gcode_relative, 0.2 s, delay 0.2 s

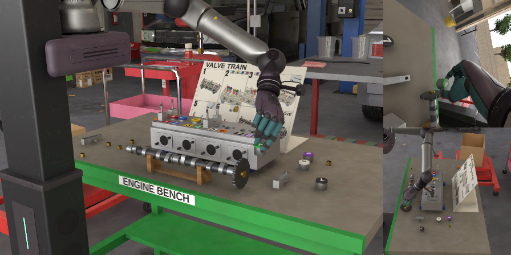R 296 -381 132, -32 28 -90, -65 -76 0, 15, tips 15 26 124, 16 67 125, 6 45 63, -10 41 57, -22 41 51. Base. Camera -714 -904 499, 78 57 -27, 58 -81 -3

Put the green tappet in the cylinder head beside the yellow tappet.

G91 G1 X5.5 Y8.6 Z23.4 A0.0 B0.1 C7.0 S0.5
